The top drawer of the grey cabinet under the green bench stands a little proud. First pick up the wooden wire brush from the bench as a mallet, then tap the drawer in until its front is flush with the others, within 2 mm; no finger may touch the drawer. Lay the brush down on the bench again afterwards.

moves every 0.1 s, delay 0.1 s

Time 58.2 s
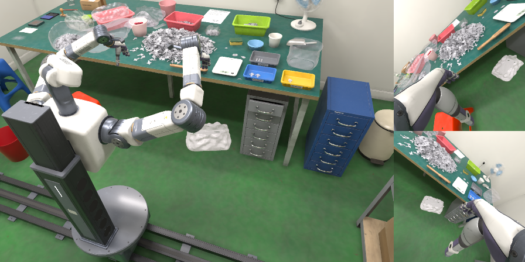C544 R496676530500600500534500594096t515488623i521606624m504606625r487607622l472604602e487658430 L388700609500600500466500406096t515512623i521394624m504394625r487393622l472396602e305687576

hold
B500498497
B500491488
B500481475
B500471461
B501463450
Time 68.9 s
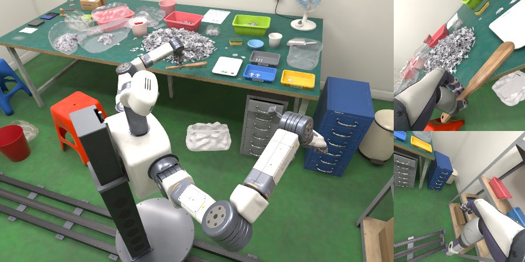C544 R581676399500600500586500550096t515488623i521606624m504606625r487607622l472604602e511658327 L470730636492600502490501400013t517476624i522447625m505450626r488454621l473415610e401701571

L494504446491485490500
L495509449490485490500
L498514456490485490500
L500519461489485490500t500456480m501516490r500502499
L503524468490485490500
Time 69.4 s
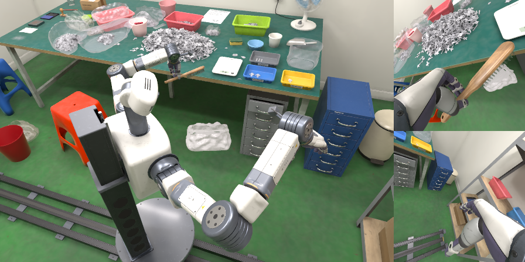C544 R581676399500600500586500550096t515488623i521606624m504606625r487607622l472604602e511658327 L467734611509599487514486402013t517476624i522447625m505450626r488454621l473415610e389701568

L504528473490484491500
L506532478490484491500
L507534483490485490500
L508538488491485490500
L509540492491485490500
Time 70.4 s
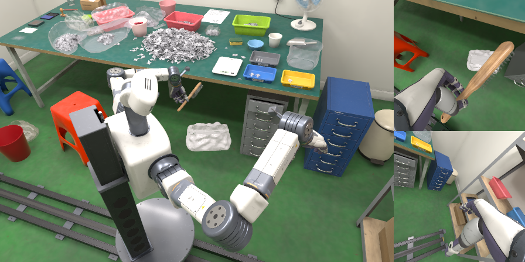C544 R581676399500600500586500550096t515488623i521606624m504606625r487607622l472604602e511658327 L477771597550582472548447430013t517476624i522447625m504450626r488454621l472414610e386705567

L512547500492485491500
L513547500492485491500
L512548500492485491500
L513548500491485490500
L512547500492485490500
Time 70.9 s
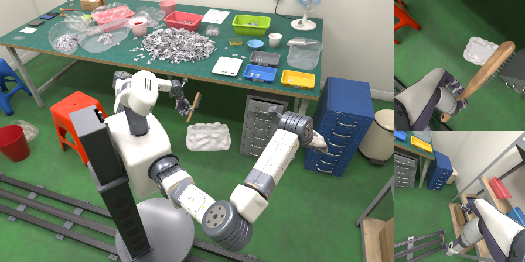C544 R581676399500600500586500550096t515488623i521606624m504606625r487607622l472604602e511658327 L484794597568569475554430453013t516476624i522447625m504450626r488453621l472414610e392711569

L511544499492486491500
L510538499494488493500
L509530500495490494500
L507524500496492495500
L503513500
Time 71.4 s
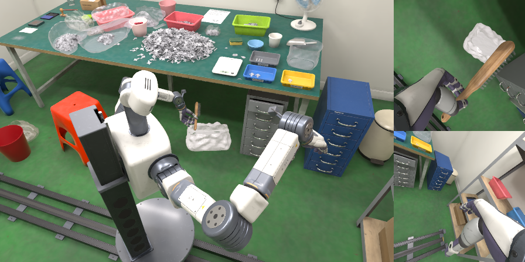C544 R581676399500600500586500550096t515488623i521606624m504606625r487607622l472604602e511658327 L490813597581556483552418474013t516476624i522447625m504450626r488453621l472414610e399721568

L501505500
hold
hold
hold
B503498496
B510489485
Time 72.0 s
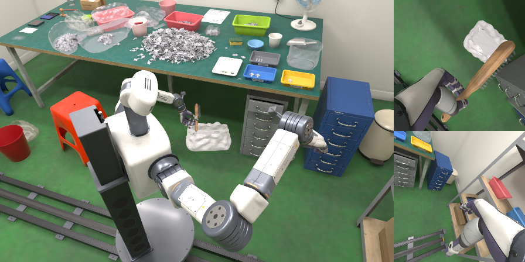C544 R581676399500600500586500550096t515488623i521606624m504606625r487607622l472604602e511658327 L490815597582555484551417477013t516476624i522447625m504450626r488454621l472414610e401724568

B519476470
B529465455
B536460446
Lt498456480m502518488 B540459442
B539463446
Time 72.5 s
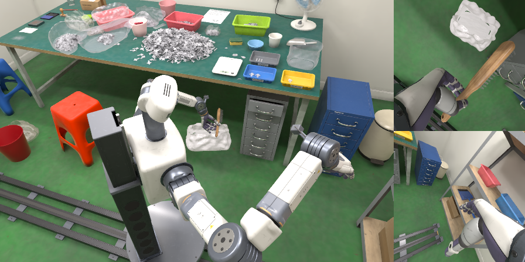C544 R594677370500600500593500538096t515488623i521606624m504606625r487607622l472604602e513658312 L532815579579555473547417470013t516476624i522447625m504450626r488453621l472413610e433724564

B535469453
B526479466
B513490483
hold
hold
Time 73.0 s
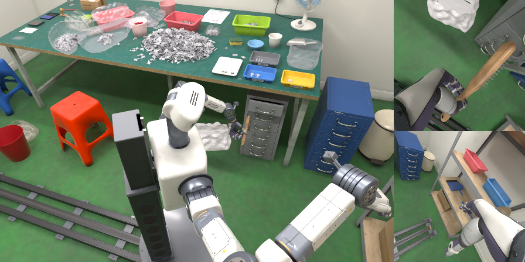C544 R604677346500600500597500526096t515488623i521606624m504606625r487607622l472604602e516658296 L568815561575556463543418464013t515476624i522447625m503449626r488453621l472413610e474724557

hold
hold
hold
hold
Li497526486m502519487
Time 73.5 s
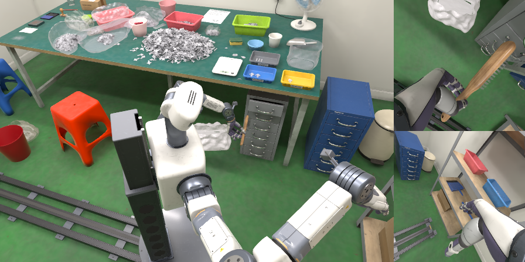C544 R603677347500600500597500526096t515488623i521606624m504606625r487607622l472604602e516658296 L566815562575555463543417464013t515476624i522447625m503449626r488453621l472413610e472724557

hold
hold
L500498503499501496500
L500497506497502493500
L500495510495503489500
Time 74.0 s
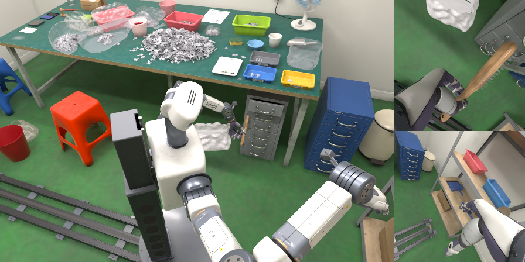C544 R603676347500600500597500526096t515488623i521606624m504606625r487607622l472604602e516658296 L567815562576552462540416465013t515476624i521448625m504450626r488453621l472413610e472724557

L501494511494504487500
L501494511495504486500
L503495513496504488500
L508497527498502492500
L514499544499501497500
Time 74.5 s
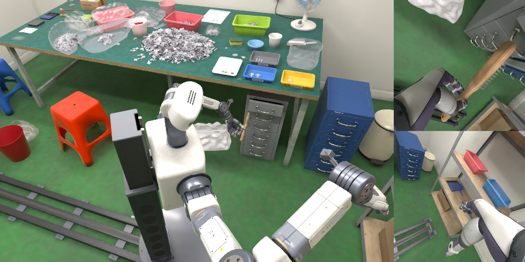C544 R603676347500600500597500526096t515488623i521606624m504606625r487607622l472604602e516658296 L568811568582533453521407471013t515476624i521448625m504449626r488453621l472413610e469727557

L515500547
L507500519
L496499486
L488499466
L488499466
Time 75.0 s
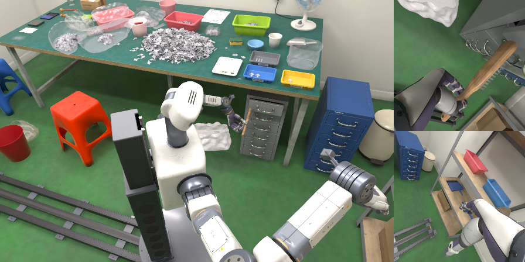C544 R603676347500600500597500526096t515488623i521606624m504606625r487607622l472604602e516658296 L571811576582532453520406472013t515476624i521448625m504449626r488453622l472413610e476732554

L498500495
L509500529
L516500548
L510500529
L500499497e499496502
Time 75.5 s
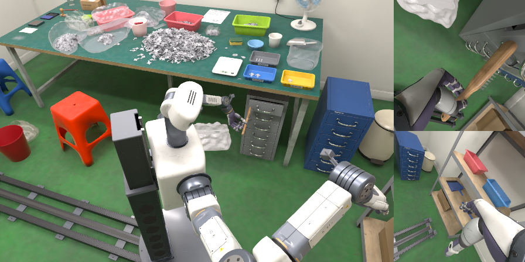C544 R603676347500600500597500526096t515488623i521606624m504606625r487607622l472604602e516658296 L573812582582532452520406472013t515477624i521448625m504449626r488453622l472413610e477733553

L491499475
L488500467
L495500486
L504500513
L512500534
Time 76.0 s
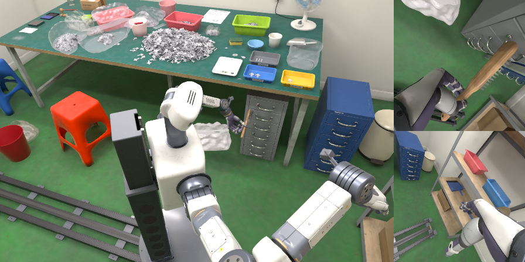C544 R603676347500600500597500526096t515488623i521606624m504606625r487607622l472604602e516658296 L570811575582532453520406472013t515476624i521448625m504449626r488453622l472413610e472730555

L514500539
L509500526
L499499497
L490500473
L486499462
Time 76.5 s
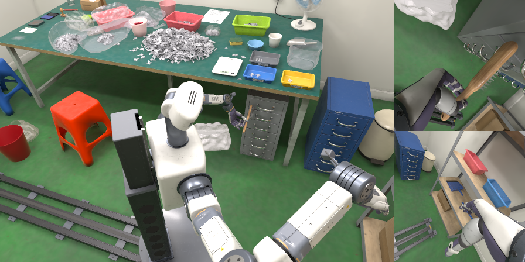C544 R603677347500600500597500526096t515488623i521606624m504606625r487607622l472604602e516658296 L574811583582532453520406472013t515476624i521448625m504449626r488453622l472413610e483735551

L486499460
L487499461
L488500464e480484506
L489500467e485485505
L492500475
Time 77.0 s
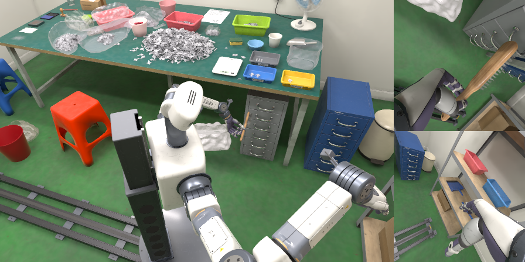C544 R603676347500600500597500526096t515488623i521606624m504606625r487607622l472604602e516658296 L567811565582532453520406472013t515476624i521448625m504449626r488453622l472413610e467728556

L495500486
hold
hold
hold
hold
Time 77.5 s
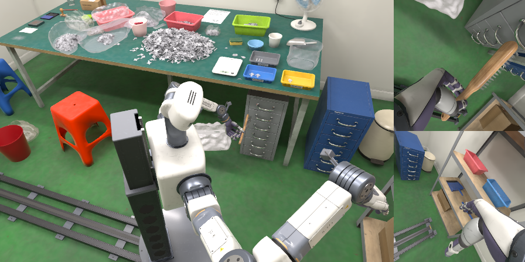C544 R603676347500600500597500526096t515488623i521606624m504606625r487607622l472604602e516658296 L565811560582532453520406472013t515476624i521448625m504449626r488453622l472413610e465725557

L493491503502502501500
L485482507505504503500
L478472512507506505500
L474468512508507506500
L470463514509508507500
L467460515510509507500
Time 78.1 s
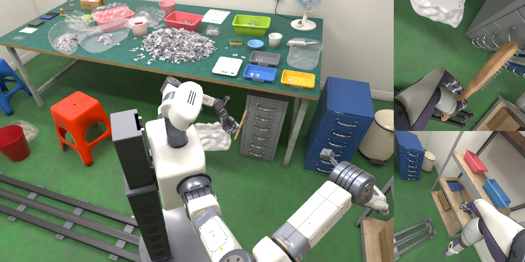C544 R603676347500600500597500526096t515488623i521606624m504606625r487607622l472604602e516658296 L557803564577540450523410463013t515476624i521448625m504449626r488453622l472413610e459716559

L465457517511510508500
L465456517511510508500t500456480i498525486m501520486r500501500
L465456517511510508500
L464456516511510508500
L464457516511510508500
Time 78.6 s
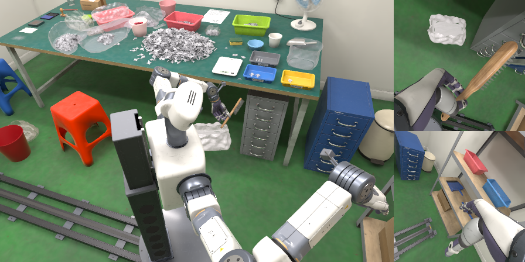C544 R603676347500600500597500526096t515488623i521606624m504606625r487607622l472604602e516658296 L540783572562559448527422443013t515476624i521448625m504449626r487453622l472413610e445699558

L464456516511510508500
L465457516511510508500
L465457516511510508500
L465458516510510508500e480481487
L466458517510510508500e481485487
